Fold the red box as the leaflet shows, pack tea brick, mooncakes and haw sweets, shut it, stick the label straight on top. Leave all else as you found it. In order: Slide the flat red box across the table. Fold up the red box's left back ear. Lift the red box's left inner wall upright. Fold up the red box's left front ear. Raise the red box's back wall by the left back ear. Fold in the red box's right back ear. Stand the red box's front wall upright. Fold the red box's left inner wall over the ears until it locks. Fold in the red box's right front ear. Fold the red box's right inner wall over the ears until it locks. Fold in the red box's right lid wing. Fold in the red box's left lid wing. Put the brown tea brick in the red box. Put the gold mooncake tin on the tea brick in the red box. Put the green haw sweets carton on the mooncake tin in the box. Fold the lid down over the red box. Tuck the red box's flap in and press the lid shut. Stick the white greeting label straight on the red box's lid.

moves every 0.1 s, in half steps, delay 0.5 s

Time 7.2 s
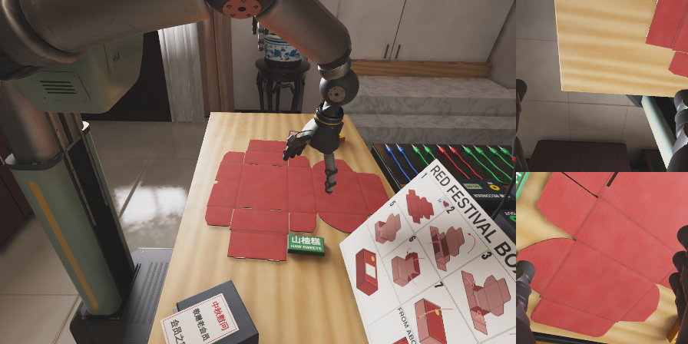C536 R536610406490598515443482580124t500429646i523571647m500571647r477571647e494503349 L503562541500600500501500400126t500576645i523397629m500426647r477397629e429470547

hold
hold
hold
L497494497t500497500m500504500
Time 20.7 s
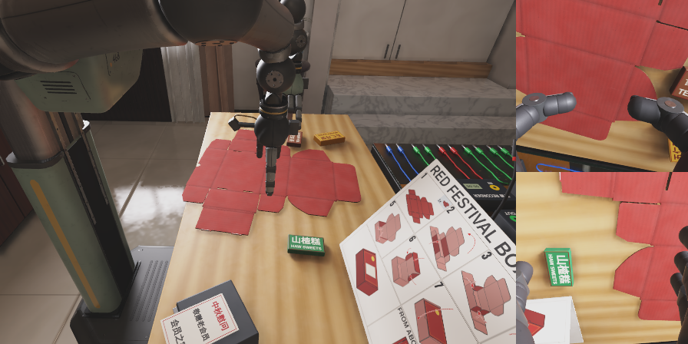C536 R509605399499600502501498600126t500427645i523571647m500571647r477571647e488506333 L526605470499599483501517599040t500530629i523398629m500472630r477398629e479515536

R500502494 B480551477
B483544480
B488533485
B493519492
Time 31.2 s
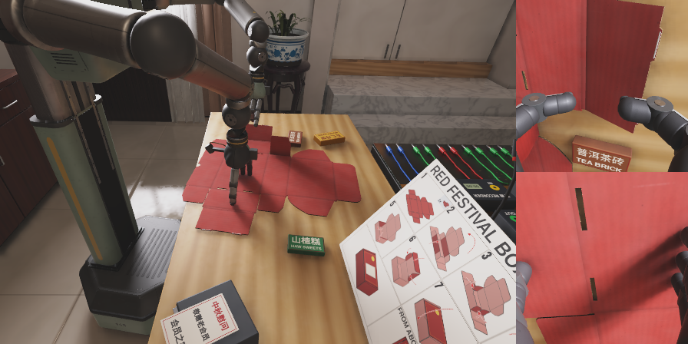C536 R488644431500600500515500599126t500426645i523572646m500573646r477572646e464531375 L499630518497598478515522596034t500523627i523397629m500472630r477397629e466529588

L496508456509500498500t500499500m500501500
Rt500519506 L496490456517500498500
L498478464526500496500t500497500
L497476476529500496500t500499500
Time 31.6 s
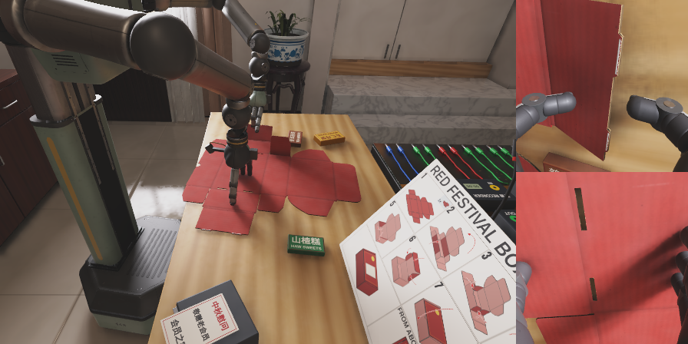C536 R488644431500600500515500599126t500426645i523572646m500572646r477572646e464531375 L500642524496597475514526596040t500529629i523397629m500472630r477397629e463533591

Ri500494502m500495501 L500476482527500497500t500498499i500502502m500504499r500502502
L498478483526500496500t500495498i500505505m500508497r500505505
L498480480526500496500i500506505m500509497r500506505e540480430
Rm500495502 L498484480524500497500t500493497i500506505m500510496r500506505
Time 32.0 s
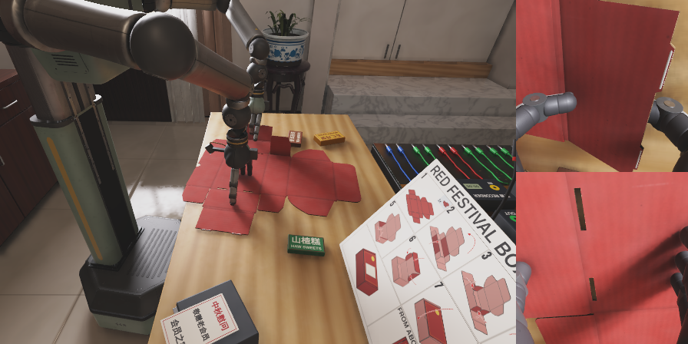C536 R488644431500600500515500599126t500426645i523572646m500572647r477571647e464531375 L499643517498599484515517597039t500529629i523397629m500472630r477397629e469535584

L500488479520500498500t500495498i500506505m500505498r500506505
Rt500519505 L498492480516500497500t500496499i500506505m500504499r500506505
L498492480513500497500t500498500i500507505m500500501r500507505e520484447
L498498483509500498500t500498499i500506504m500501500r500506504e516482454
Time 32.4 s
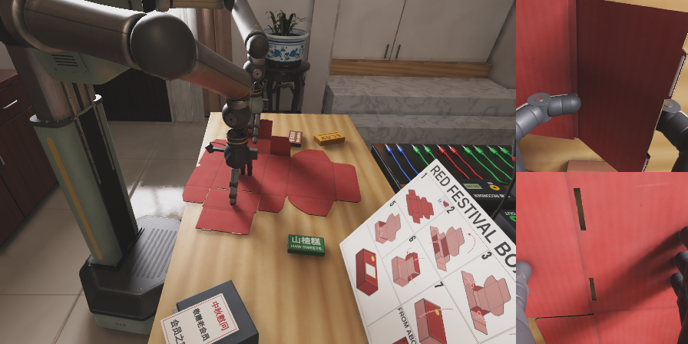C536 R488644431500600500515500599126t500426645i523572646m500571646r477571647e464531375 L499638513501600503515497599032t500527628i523399631m500477629r477399631e478532572

Re502516509 L499500487506500500500t500497498m500502499e510486469
Lt500490497i500504502m500509497r500504502e507488481
Lt500490498i500504503r500504503
Ri500494503 Li500505503m500507499r500505503
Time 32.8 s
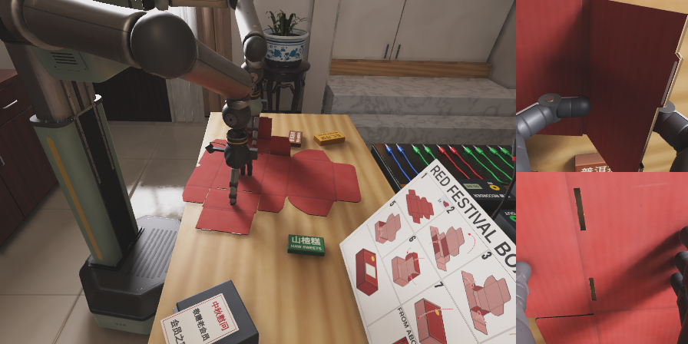C536 R488644431500600500515500599126t500426645i523572646m500571646r477571647e464531375 L498635509503598517514482597021t500523627i523406637m500484626r477406637e484529559

L500502494t500492499m500505500
Lt500493499i500499499m500504500r500499499e502492493
Ri500493502 Lt500493499i500500499m500505500r500500499
Lt500493498i500501500m500505499r500501500
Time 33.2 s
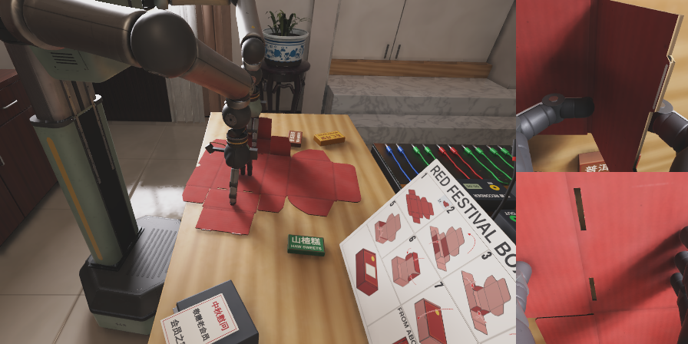C536 R488644431500600500515500599126t500426645i523572646m500571646r477571647e464530375 L498635508504598521514479597013t500519626i523413641m500488625r477413641e486526552

Rt500518505 Lt500493498i500503501m500507498r500503501
Lt500492497i500505502m500508497r500505502
Li500505502r500505502
Rm500495502 Lt500492496i500504502m500509495r500504502
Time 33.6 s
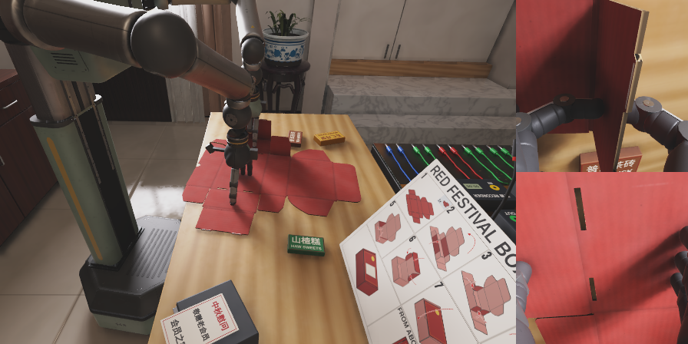C536 R488644431500600500515500599126t500426645i523572647m500571647r477571647e464530375 L498635507504598521514479597001t500513626i523416642m500494625r477416642e486524551

Lt500492496m500510495
hold
hold
hold
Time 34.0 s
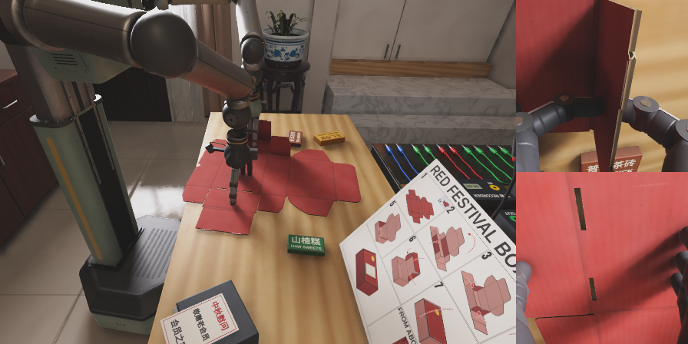C536 R488644431500600500515500599126t500426645i523572647m500572646r477571647e464530375 L498635507504598520514479597000t500511628i523419644m500494627r477419644e486524551

hold
Rt500517504
L503504497
hold
L503502497
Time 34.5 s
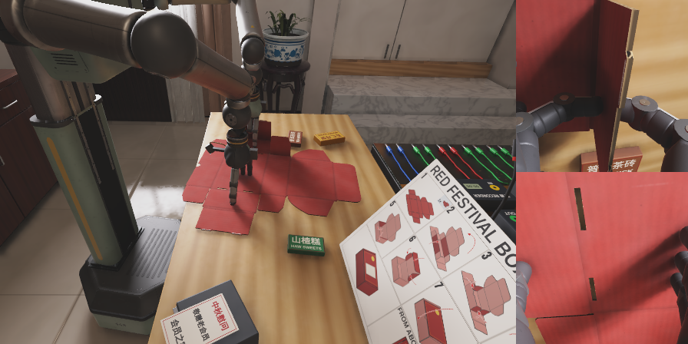C536 R488644431500600500515500599126t500426645i523572647m500571647r477571647e464530375 L498635507504598520514479597000t500511628i523422645m500494628r477422645e486524551

Ri500492502
Rt500518505
Rr500495502 L503498497
Ri500493503 L501482486
L499462472m500511493
L497458460499500501500e505462469
L497462452496500501500e505458466
L495468443493500501500e505472472
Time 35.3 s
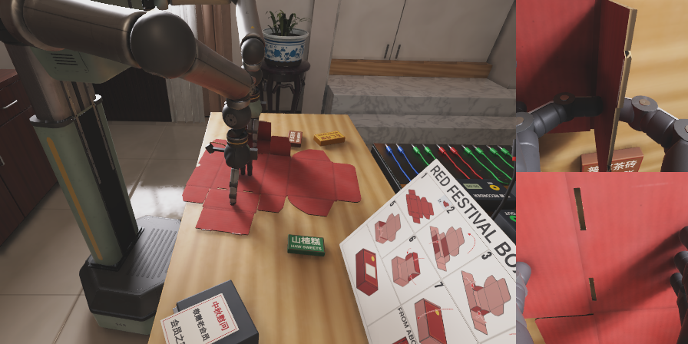C536 R488644431500600500515500599126t500426644i523571646m500571647r477571647e464530375 L498635507503598520514479597000t500511628i523422645m500494628r477422645e486524551

L495476440493500501500e505486472
Rt500519506 L494484439493500501500t500490496m500513490
L493492434
Ri500493502 L493500434e505488442
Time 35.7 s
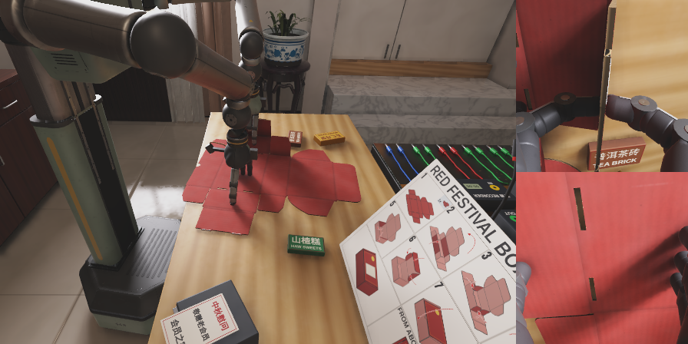C536 R488644431500600500515500599126t500426644i523571647m500571647r477571647e464531375 L497629502503598520514480597000t500510628i523422645m500494628r477422645e487520548

L494506439t500493499m500515489e501482432
L497504463t500498501m500508496
L500502494494502502500t500501502m500503499
L503500513491502502500t500502502m500502499
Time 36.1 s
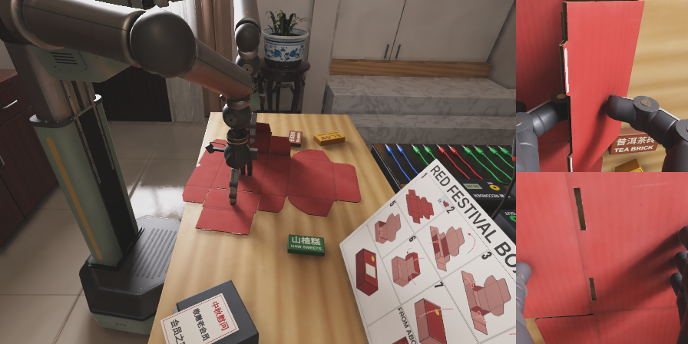C536 R488644431500600500515500599126t500426644i523571647m500571647r477571647e464530375 L496623491503599516514484598003t500512628i523422645m500490631r477422645e488516541

Rt500518505 L503498516490500501500t500503502m500502499
L503494519490500501500m500501499
L504492520491500502500t500503502m500500498
L505486530489500502500t500507502i500498499m500496498r500498499
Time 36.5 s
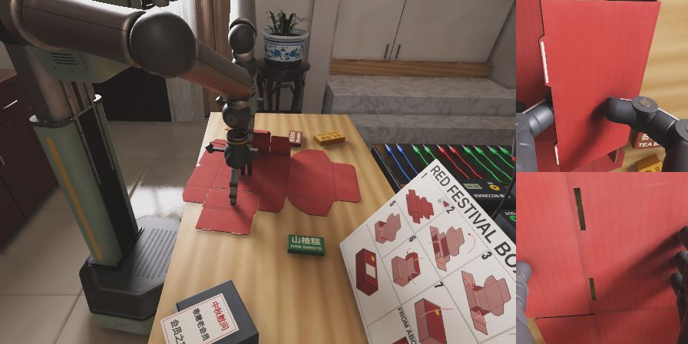C536 R488644431500600500515500599126t500426645i523571647m500571647r477571647e464530376 L494622480503599516514484598006t500510625i523422645m500486633r477422645e488513529

L506480540486500502500t500504502i500491495m500498498r500491495
L496478541484500503500t500507502i500489494m500496499r500489494
Rt500517505 L481478533484500503500t500505502i500487493m500499500r500487493
L469476525484500503500t500508502i500487492m500496500r500487492
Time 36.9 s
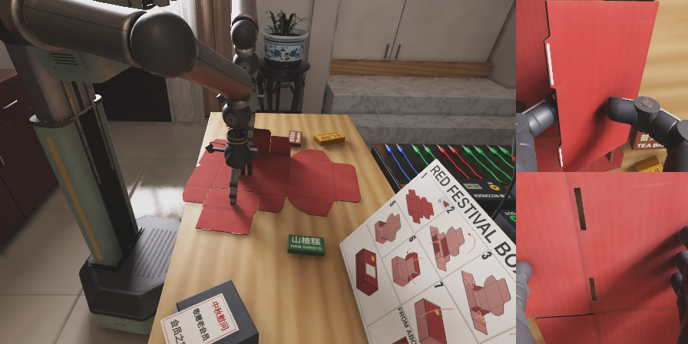C536 R488644431500600500515500599126t500426645i523572647m500572647r477572647e464530375 L494621483502599510515490598007t500512626i523422645m500487634r477422645e488512537

L460480522484500503500t500503501i500489492m500499500r500489492
L440500526487500503500t500503500i500491493m500496500r500491493e471506561
L420522531491500502500t500499499i500494495m500499499r500493495
Rr500495501 L410534534493500501500t500503499i500496496m500496499
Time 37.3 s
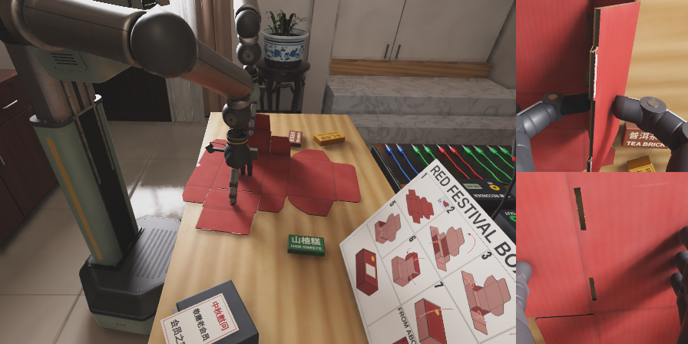C536 R488644431500600500515500599126t500426645i523571647m500572647r477571647e464530375 L495617490501600500515500599015t500517628i523416642m500484631r477416642e484510553

L410538534491500502500t500506500m500494499r500498498
L440556523t500509501i500498498m500491500
L477582513t500506500r500498498e498554510
Rt500517504e500524506 L498598507499500501500t500503500r500497497e503566500
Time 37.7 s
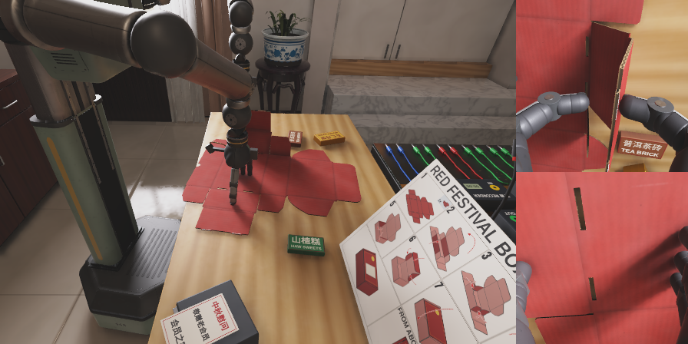C536 R488644431500600500515500599126t500426645i523571647m500571647r477571647e464530375 L485614496499599488515512598023t500523629i523402633m500482631r477402633e478510569

Rm500496501r500496501 L508598503e496578504
L506580500
Rr500496502 L500554497
Rt500517505r500497502 L502524487r500496496
